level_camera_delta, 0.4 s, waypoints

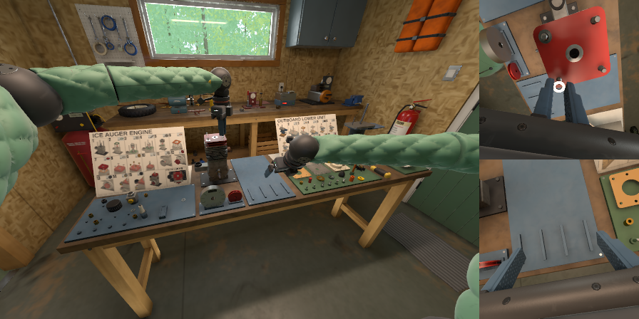R 168 392 561, -14 82 56, 97 0 25, 106. L -76 254 680, 0 100 0, 27 0 96, 17. Base. Camera 518, 0 50 86, 100 0 0

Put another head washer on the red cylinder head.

R500500500 L499518501500500499493 B500500500
